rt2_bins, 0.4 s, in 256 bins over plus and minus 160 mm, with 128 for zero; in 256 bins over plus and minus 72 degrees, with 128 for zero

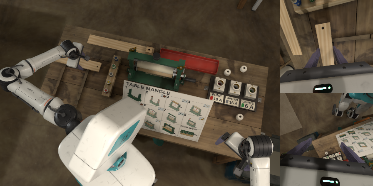R 394 -309 1150, 0 0 -100, 0 100 0, 128. L 301 568 814, 13 8 -99, -86 -49 -15, 56. Base. Camera 94 -146 2214, 21 24 -95, 70 -71 -3

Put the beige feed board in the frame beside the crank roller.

0 128 128 128 128 128 128 0 129 87 177 128 128 128 163 128 128 128
